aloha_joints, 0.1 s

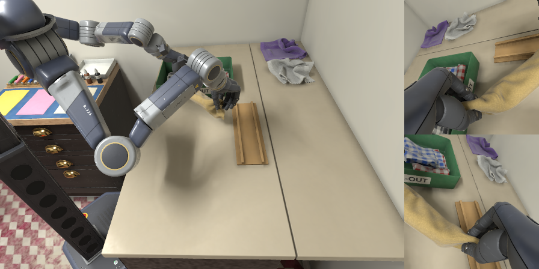R joints 83 52 -64 92 63 -77 -10, 471 -417 126, -3 12 -99, 100 10 -2, 0, tips 15 36 125, 19 51 126, 4 50 126, -12 47 121, -27 49 109. L joints -19 66 -67 66 29 -77 67, 487 -224 126, -5 -12 -99, -97 25 1, 2, tips 14 -34 125, 23 -50 126, 3 -52 126, -12 -47 122, -28 -49 109. Torso joints 708. Base. Camera -23 -877 641, 47 54 -70, 71 -70 -7
[-0.340, 1.150, -1.167, 1.151, 0.499, -1.342, 1.163, 0.02, 0.014, -0.034, 0.125, 0.023, -0.050, 0.126, 0.003, -0.052, 0.126, -0.012, -0.047, 0.122, -0.028, -0.049, 0.109, 1.456, 0.907, -1.122, 1.610, 1.105, -1.349, -0.180, 0.00, 0.015, 0.036, 0.125, 0.019, 0.051, 0.126, 0.004, 0.050, 0.126, -0.012, 0.047, 0.121, -0.027, 0.049, 0.109, 0.708, 0.000, 0.000, 0.000]

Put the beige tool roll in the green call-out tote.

[-0.334, 1.145, -1.164, 1.174, 0.477, -1.386, 1.212, 0.00, 0.018, -0.066, 0.112, 0.019, -0.034, 0.119, 0.005, -0.044, 0.122, -0.012, -0.047, 0.122, -0.028, -0.049, 0.109, 1.410, 0.928, -1.111, 1.574, 1.135, -1.349, -0.215, 0.00, 0.018, 0.067, 0.112, 0.019, 0.034, 0.119, 0.005, 0.042, 0.121, -0.012, 0.047, 0.121, -0.028, 0.050, 0.109, 0.708, 0.000, 0.000, 0.000]
